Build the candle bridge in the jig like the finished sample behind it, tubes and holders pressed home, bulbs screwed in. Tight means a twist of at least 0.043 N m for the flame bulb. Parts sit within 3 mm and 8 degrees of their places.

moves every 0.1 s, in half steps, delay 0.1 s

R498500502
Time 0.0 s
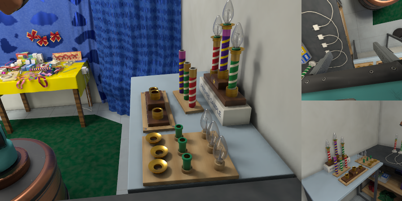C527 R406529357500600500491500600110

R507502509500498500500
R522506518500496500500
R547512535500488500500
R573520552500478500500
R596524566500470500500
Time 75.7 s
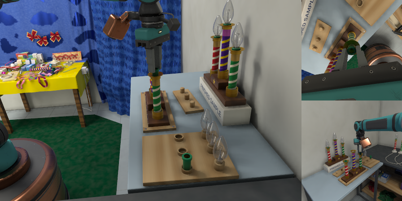C527 R501560423500600500442500419024

R500518502
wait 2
R498510502
R498504502500500500510
R498502502500500500508
hold
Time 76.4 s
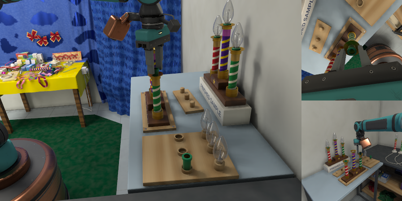C527 R501561423500600500442500419034

hold
hold
R498490502
R498480502
R498480502
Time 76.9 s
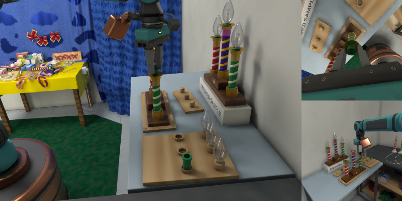C527 R501559423500600500442500419032

hold
hold
hold
R498500502500500500482
hold
hold
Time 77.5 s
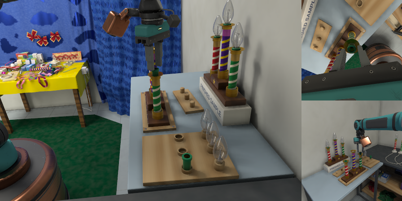C527 R501557423500600500442500419026

hold
R498504502
R498510502
R498516502
R500520502
R500526502
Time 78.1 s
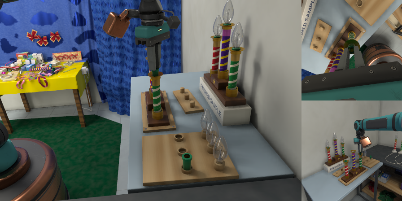C527 R501558423500600500442500419014

R500532502
R500538502
R498538502
R498532504
R498532504
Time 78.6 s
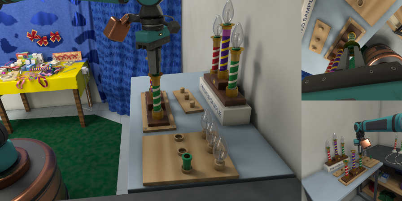C527 R501562423500600500442500419014

R498534502
hold
hold
hold
R500518502
R500502502
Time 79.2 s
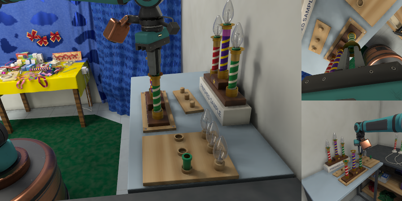C527 R501562423501600500442500419014

R498488502
R498476498
R502472480
R508480459
R518502427500502500500
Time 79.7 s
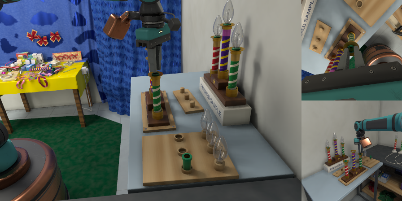C527 R502559421500600500442500419014

R524520406
R527532390500504500500
R528538384498504498526
R528542382
R528544382498502500500
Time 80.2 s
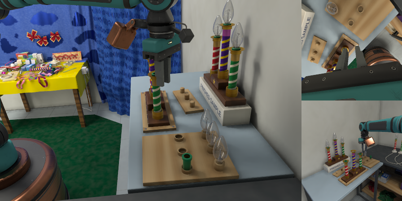C527 R507564400500600501440500420031

R528544384500502500500
R528546382500504500500
R528548384
R528554388498504500500
R525564398
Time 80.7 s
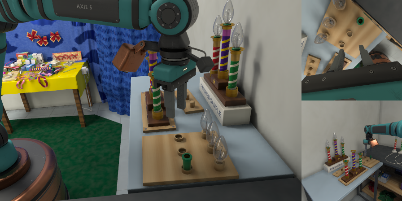C527 R514573375500600501439501421040

R521570414
R512566441
R507556469
R501534488
hold
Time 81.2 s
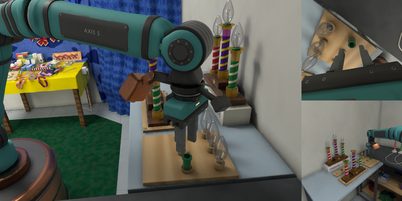C527 R517586361500600500438500421040

R498506500500502500500
hold
hold
hold
R498510504
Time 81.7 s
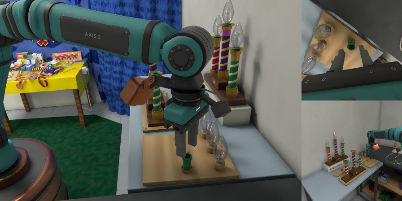C527 R517588360500600500437500422040

R500520504500500500494
R500528504
R500530502
R498524502
R498516502
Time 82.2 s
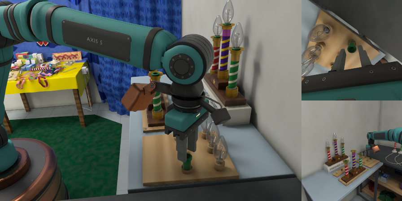C527 R518592360499600501437500422034

R498510502
hold
hold
R498500502500500498466
hold
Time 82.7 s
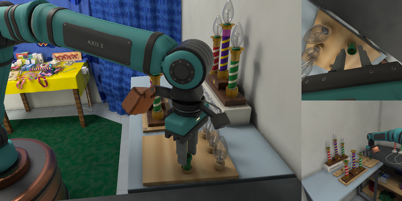C527 R518594360500600501437500422034

hold
hold
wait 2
R498482502
R498460502
R498426504
